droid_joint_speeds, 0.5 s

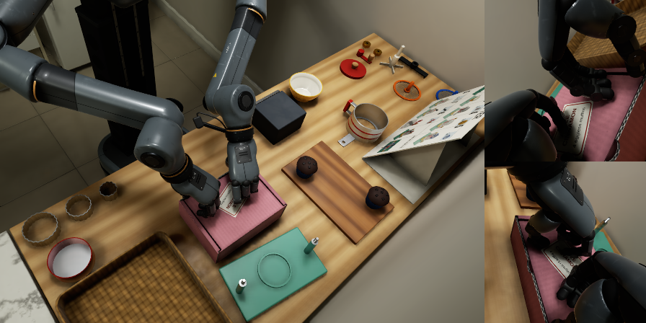R joints 32 75 -41 101 78 -56 5, 572 -343 92, -19 -4 -98, 89 42 -19, 25, tips 17 26 124, 25 66 124, 6 67 124, -14 68 121. L joints 85 -4 -102 50 54 -35 59, 629 -252 74, 15 0 -99, -77 63 -11, 13, tips 19 -26 106, 26 -67 109, 6 -44 75, -13 -41 67. Torso joints 725. Base. Camera 819 -636 819, -26 51 -82, 78 62 13

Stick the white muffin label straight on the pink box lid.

[0.00, 0.01, 0.00, 0.02, -0.01, 0.00, 0.01, 0.66, 0.000, 0.000, 0.000, 0.002, 0.004, 0.000, 0.000, 0.004, 0.001, 0.000, 0.000, 0.000, 0.03, 0.11, 0.03, 0.16, -0.05, -0.04, 0.06, 0.92, -0.003, 0.000, 0.000, 0.000, 0.000, -0.002, 0.000, 0.000, 0.000, 0.000, 0.000, 0.000, 0.001, 0.000, 0.000, -0.002]
